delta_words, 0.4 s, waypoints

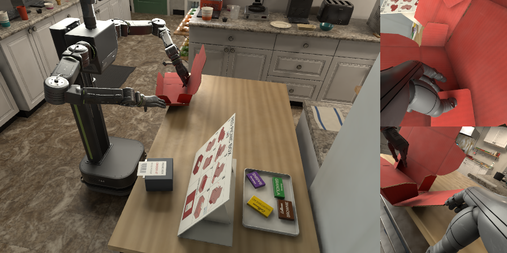R -168 783 1115, 10 91 41, 92 -25 32, 81, tips 13 -11 103, 15 89 104, 3 89 105, -11 90 102, -24 88 86. L -12 819 1454, 40 91 11, -26 0 97, 16, tips 18 -29 104, 19 -79 107, 5 -37 104, -9 -36 47, -19 -35 43. Base. Camera 1757, 2 63 77, 100 -3 0

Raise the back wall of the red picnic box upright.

R right 5 up 6 away 74 tipnear 1 ccw 2t500500500i503499500m499500501r500500500l500500500 L left 2 down 5 near 2 ccw 1 close 15t497487495i500501500m499502498r500500500l500500500 B500500500
